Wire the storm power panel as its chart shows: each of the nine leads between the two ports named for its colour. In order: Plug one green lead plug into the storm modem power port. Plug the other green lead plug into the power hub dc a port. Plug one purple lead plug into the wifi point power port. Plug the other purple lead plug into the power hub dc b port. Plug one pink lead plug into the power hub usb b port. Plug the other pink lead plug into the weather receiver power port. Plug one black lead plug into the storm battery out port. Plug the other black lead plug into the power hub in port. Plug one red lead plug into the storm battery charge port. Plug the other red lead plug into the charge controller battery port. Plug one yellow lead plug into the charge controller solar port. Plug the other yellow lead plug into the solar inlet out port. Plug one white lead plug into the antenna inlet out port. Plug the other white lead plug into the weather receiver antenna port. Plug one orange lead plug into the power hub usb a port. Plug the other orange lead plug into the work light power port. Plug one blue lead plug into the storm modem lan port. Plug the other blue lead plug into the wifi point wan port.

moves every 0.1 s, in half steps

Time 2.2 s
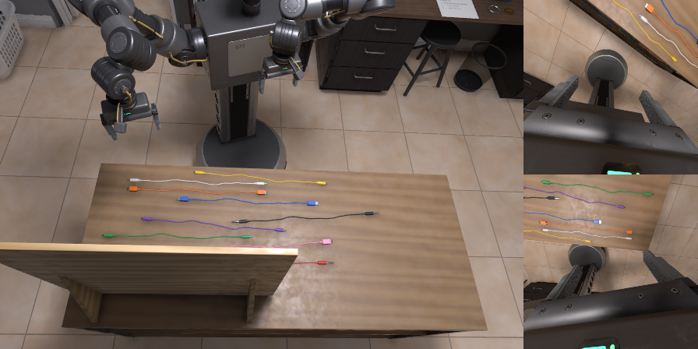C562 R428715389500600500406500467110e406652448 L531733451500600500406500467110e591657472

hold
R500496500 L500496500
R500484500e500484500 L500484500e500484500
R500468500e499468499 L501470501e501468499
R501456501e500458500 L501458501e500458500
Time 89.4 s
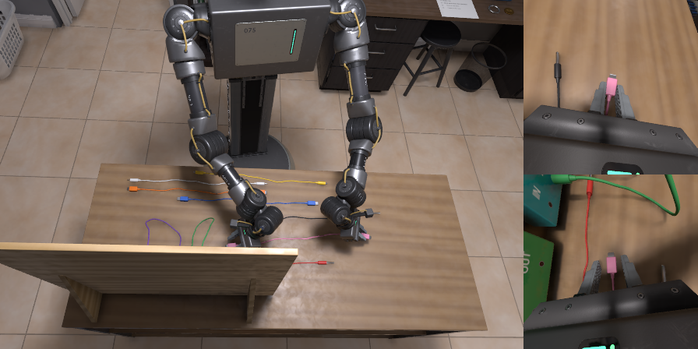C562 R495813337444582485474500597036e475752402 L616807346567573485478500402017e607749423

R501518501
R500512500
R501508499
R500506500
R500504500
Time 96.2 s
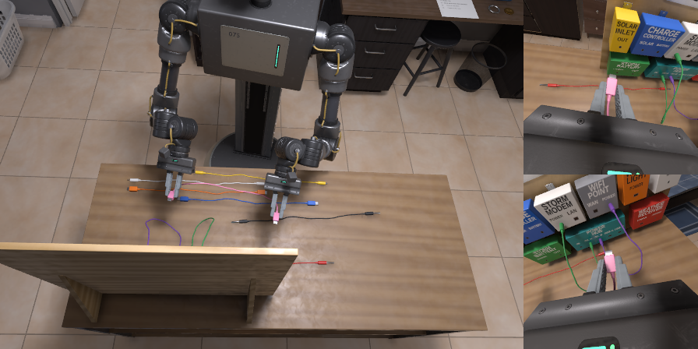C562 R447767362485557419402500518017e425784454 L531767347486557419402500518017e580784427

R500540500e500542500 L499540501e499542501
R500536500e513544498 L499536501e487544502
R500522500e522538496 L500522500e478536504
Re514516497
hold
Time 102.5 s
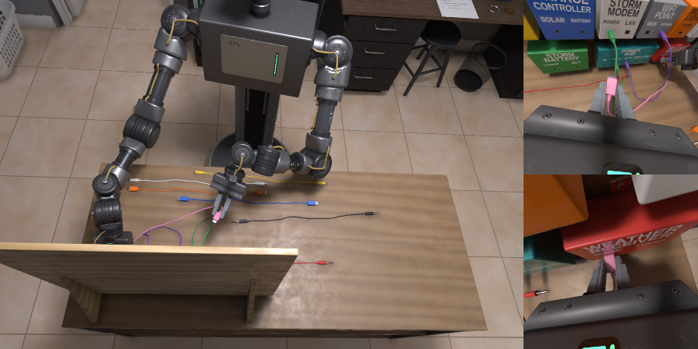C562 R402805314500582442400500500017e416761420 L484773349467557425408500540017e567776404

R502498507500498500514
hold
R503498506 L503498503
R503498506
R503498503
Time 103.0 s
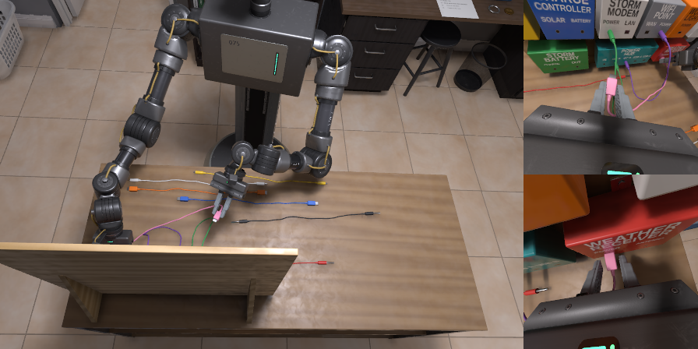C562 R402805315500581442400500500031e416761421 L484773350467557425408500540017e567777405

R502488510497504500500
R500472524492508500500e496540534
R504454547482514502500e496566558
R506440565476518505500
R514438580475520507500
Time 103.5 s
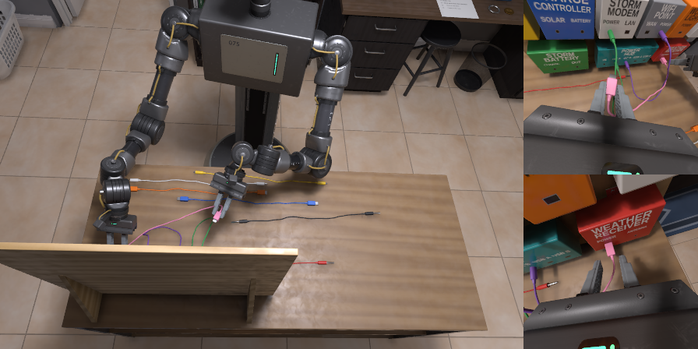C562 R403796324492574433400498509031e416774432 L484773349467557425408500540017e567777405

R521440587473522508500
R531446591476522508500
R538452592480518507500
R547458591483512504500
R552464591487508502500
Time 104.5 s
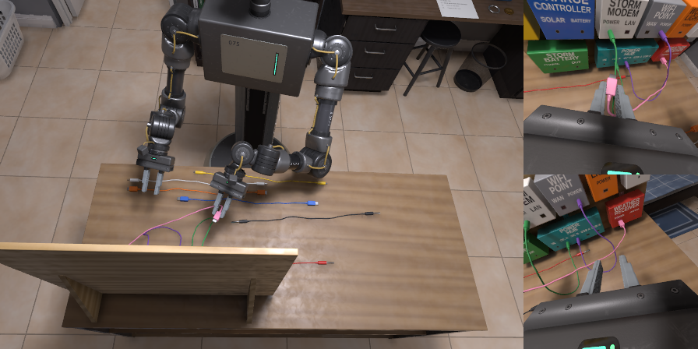C562 R429774369484557419402500520031e430798467 L485773350467557425408500540017e567777405

R524490522503492497500
R506496511
hold
hold
hold
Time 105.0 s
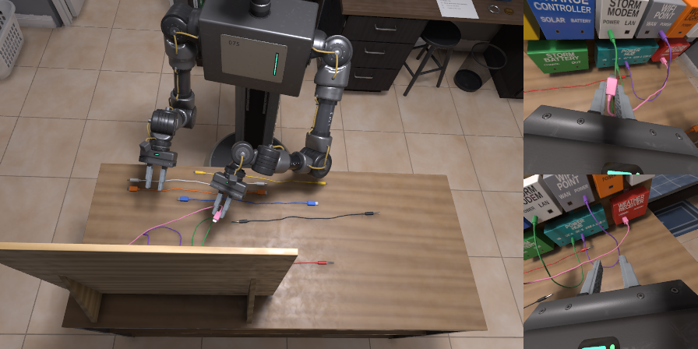C562 R430773371486557419402500517031e441800467 L484773349467557425408500540017e567777405

hold
L500498500
R500492500e503492500 L500492500e494492500
R500478500e503478500 L500478500e497478500
R500468500e501468501 L500466500e500466500
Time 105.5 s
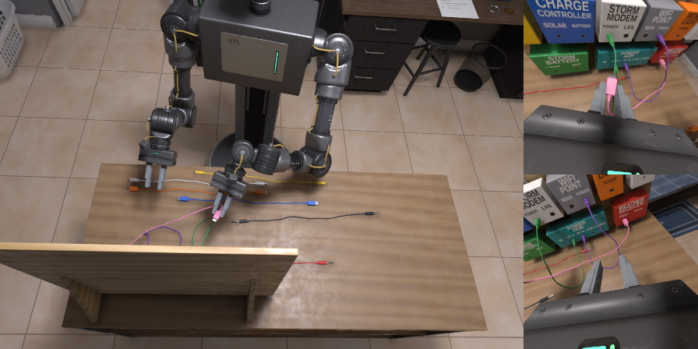C562 R430770371486557419402500517031e441798467 L484770349467557425408500540017e567774405

R500468500e499468501 L500470503e500468500
R499482501e499480501 L501482501e501478499
R500494500 Le500494500
hold
hold
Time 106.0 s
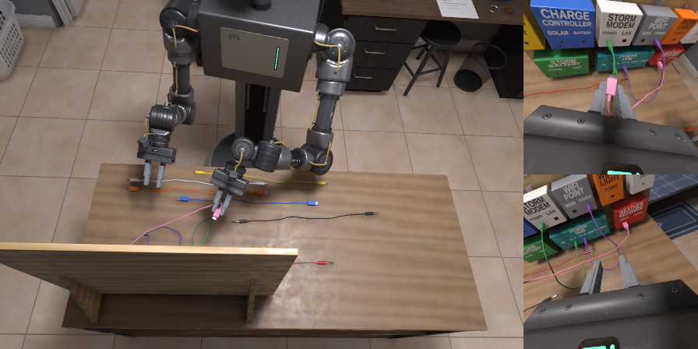C562 R430767371486557419402500517031e440793467 L484767349467557425408500540017e567770405

hold
hold
B500500496
R500500500 B500500487
B500500475
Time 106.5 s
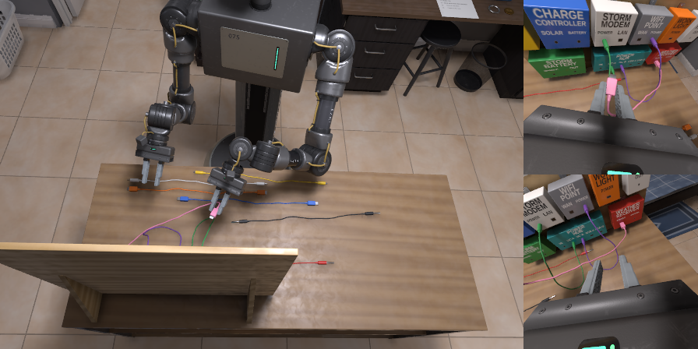C562 R428766373484557420402500519031e440793468 L482767350466557426409500542017e565770404

R497500503 L496498502 B500500463
B500500453
R497500503 B500500443
L499500501 B500500435
R499500501 B500500429
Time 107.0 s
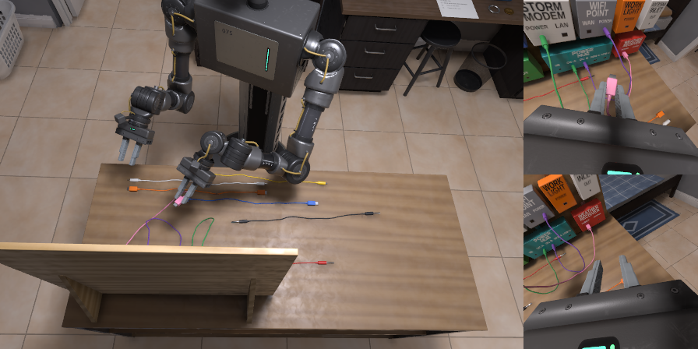C562 R403767395468557425408500540031e436793483 L450766361450557435420500560017e546770396

L499500501 B500500426
B500500424
B500500425
B500500428
B500500432
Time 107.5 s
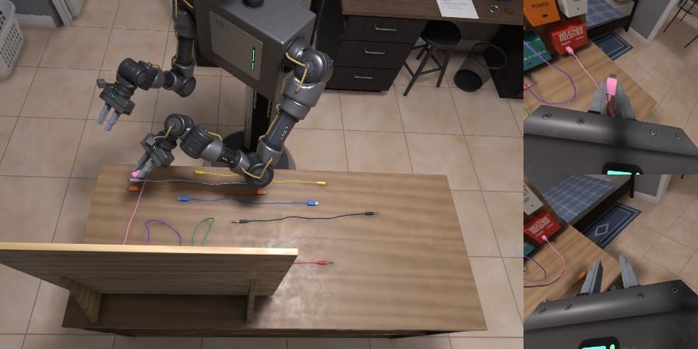C562 R378767430448557437423500564031e435793505 L414766384434557451440500580017e515770391

B500500438
B500500447
L501500499 B500500457
R501498499 B500500469
L503500497 B500500480
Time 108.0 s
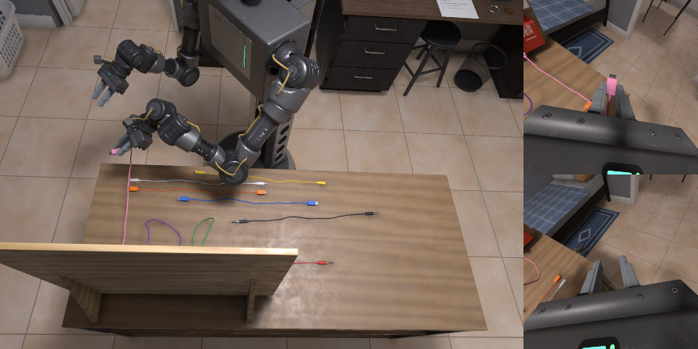C562 R368767453438557446434500575031e438793520 L397767402427557462454500589017e495770393

R501500496
L503500497
hold
hold
hold
hold
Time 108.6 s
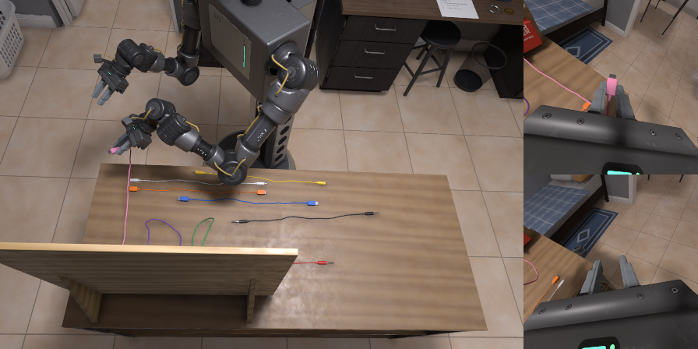C562 R368767455437557447435500576031e437793522 L396767403427557464455500590017e494770393

R501500496 L503508481501494499500
R504500490 L507520460503486497500
R505500483 L512534430504476496500
R506502478 L517544404504466496500
R506502476500498500500 L523550394507460495500
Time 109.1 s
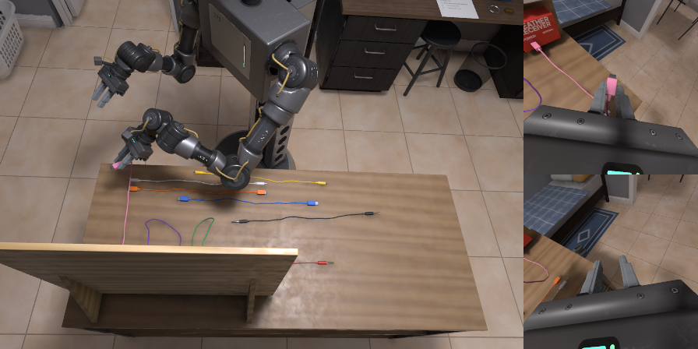C562 R369767452437557447436500576031e432792524 L398773389436560453440499580017e497767385

R507500477 L529550391507458495500
R509500478 L532550391507458495500
R508500480 L535548394507458495500
R509500478 L538550396507456495500
R509500478 L538548396507456495500
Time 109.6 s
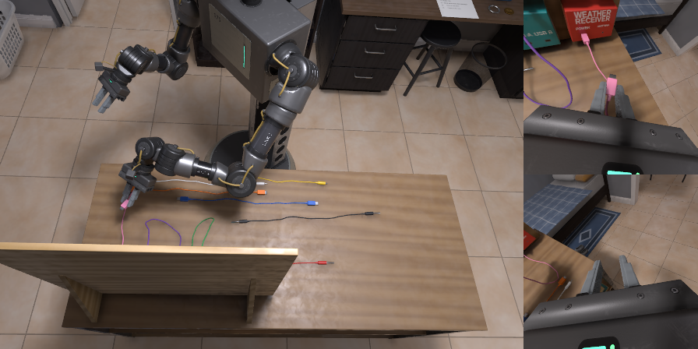C562 R371767446438557447435500576031e424790526 L407787360461567436414498550017e502763378

R510500480 L541548396507458495500
R510498480 L542546400507460495500
R510500480 L543542412506462497500
R508500483 L540540423504468498500
R508500485 L534534436504474498500
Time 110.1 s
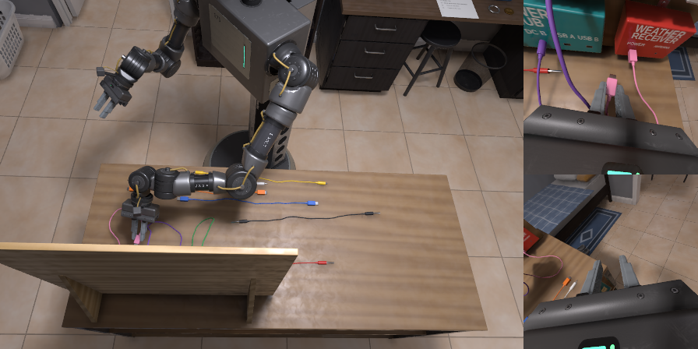C562 R373767441438557447435500576031e417787526 L417799336486571431402499518017e502760375

R509500487 L530526449503478497500
R507498490 L526520459501484499500
R505500491 L521516468500488500500e497490492
R504500493 L516512479501492499500
R503500494500502500500 L511508485501494499500
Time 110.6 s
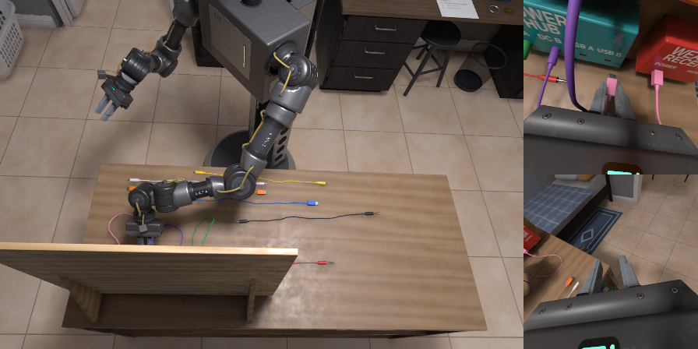C562 R375767438438557447435500576031e415785524 L425805323499573431400500501017e501758374

R503500497 L507504493
L503502497500498500500
hold
hold
hold
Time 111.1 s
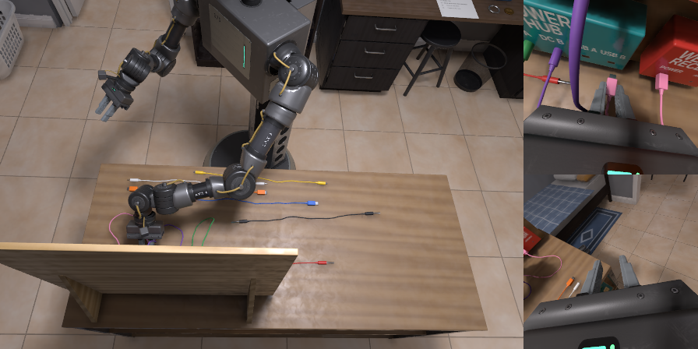C562 R375767437437557447436500577031e413784524 L425806322501573432400500499017e500758374

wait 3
L500500500
hold
hold
L504496496
L508494488
L509494484
L511494483
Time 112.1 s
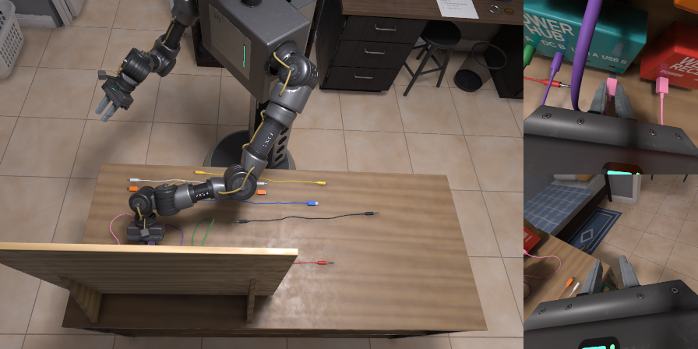C562 R375767437437557447436500577031e413784524 L427805320501573432400500499017e501758373

L508496483
L502498486
L499498486
L499500483
L500500479
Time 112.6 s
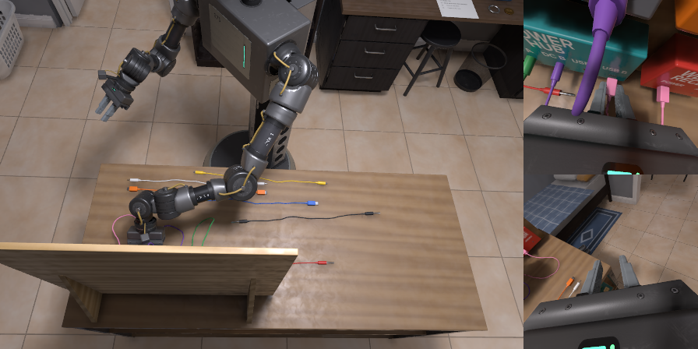C562 R375767437437557447436500577031e413784524 L427805317501573432400501499017e501756372

L502500474
L500502473499500501500
L500502476
hold
hold
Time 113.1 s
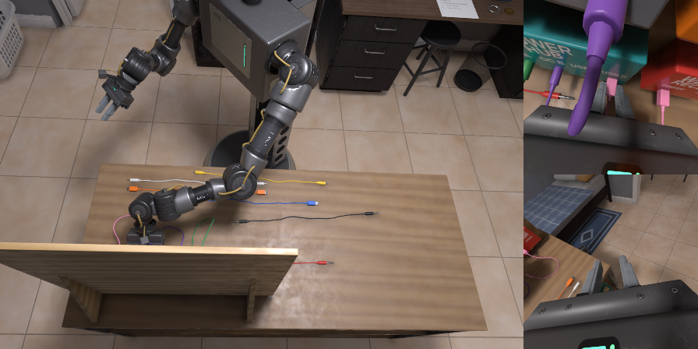C562 R375766438437557447436500577031e413784524 L427805315501574432400501500017e501756372

hold
L501502490
L500502497
L500500503
L500500506
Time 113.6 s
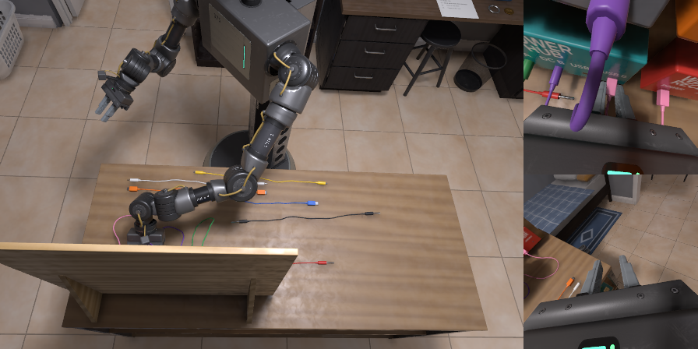C562 R375767437437557447436500577031e413784524 L427805315500573432400500500017e501756372

L500500506
R500498503 L499500507
hold
hold
L499500507500500500514
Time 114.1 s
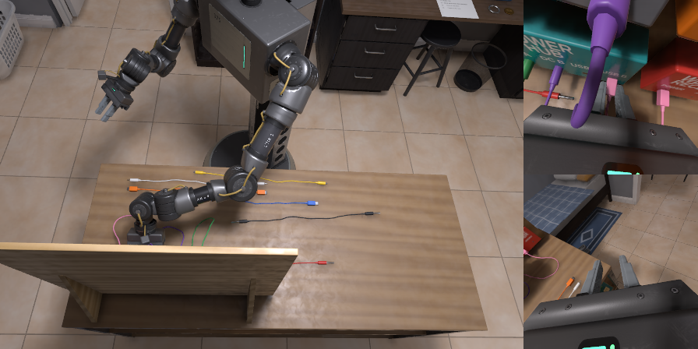C562 R375767437437557447436500577031e413784524 L427805315500573431400500499017e501756372

hold
hold
hold
R501500499 L503498503
L509488511500506500500
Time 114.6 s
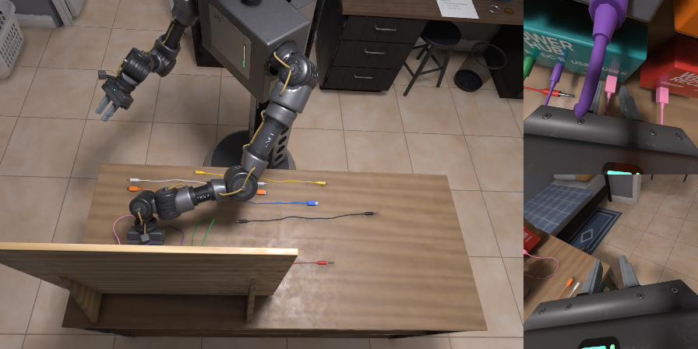C562 R375767437437557447436500577031e413784524 L427804317500572431400500500031e502756372

L515474528496512502500
L521452551490522502500
L525436574487530502500
L520430588487536502500
R500500500 L511432594489542503500
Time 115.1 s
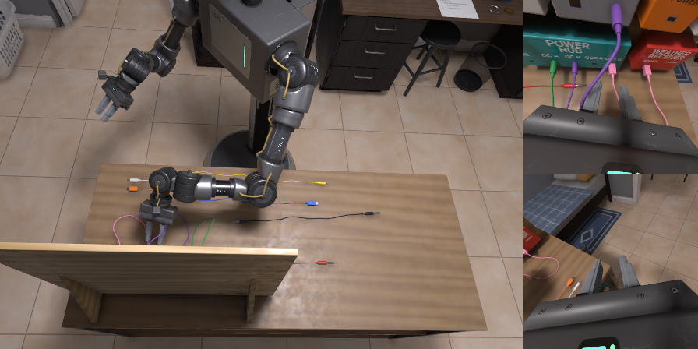C562 R375767437437557447436500577031e413784524 L432789334479566427404499526031e518764370

R499500499 L503434600489546503500
L498436603492546503500
L491438605492548503500
R500500500 L488442602492548503500
L487448591494542503500e490556580
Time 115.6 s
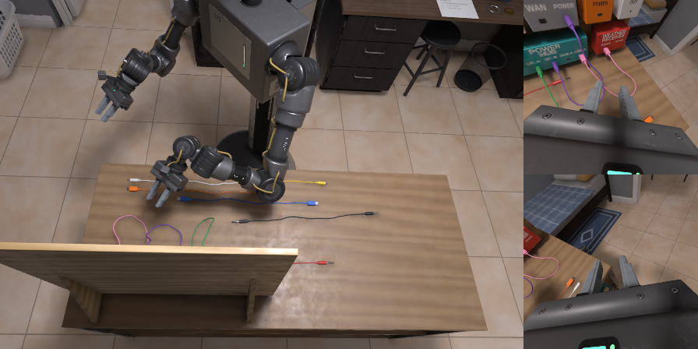C562 R375767437437557447436500577031e413784524 L431773362447559439424499565031e525775380

L489458574494534503500e481554586
L494470551496522502500e483536566
L497480530499514501500e489520542
L498490511e495508517
Le497502503
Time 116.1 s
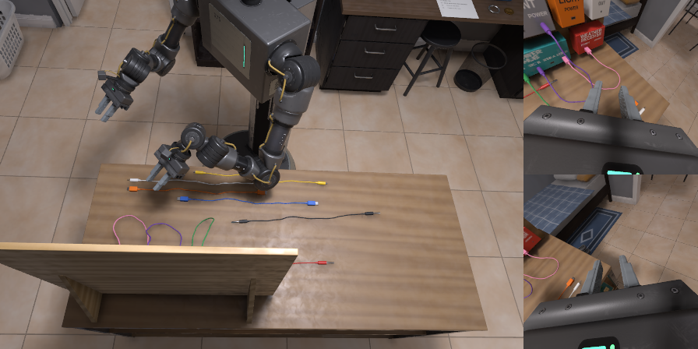C562 R375767437437557447436500577031e413784524 L430767372437557447435500576031e522784396

L500500500
hold
hold
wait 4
B496500502
B483500509
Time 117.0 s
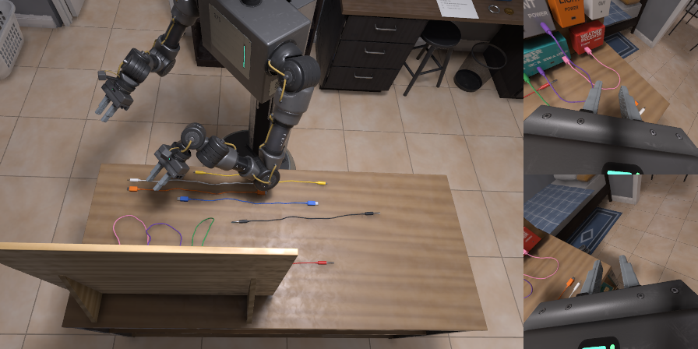C562 R375767437437557447436500577031e413784524 L430767372437557447435500576031e522784396

R503498503 B468500518
B458499524
R510492507499498501500 B454499526
R504496501 B460499522
B472500515
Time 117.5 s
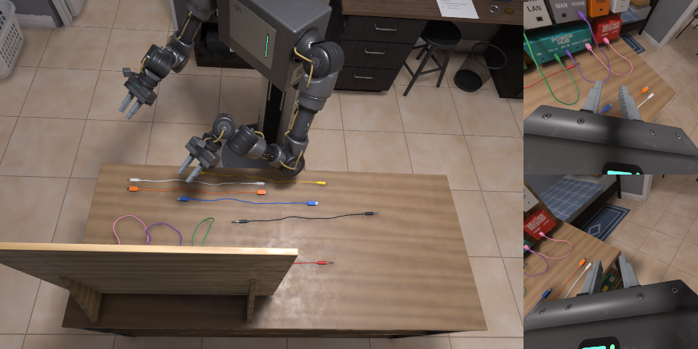C562 R398766441442557441429500570031e428784530 L457766380442557442429499571031e546784411

R490506496 B489500507
B498500506
B501500514
B501500525
R507496501 B500500535
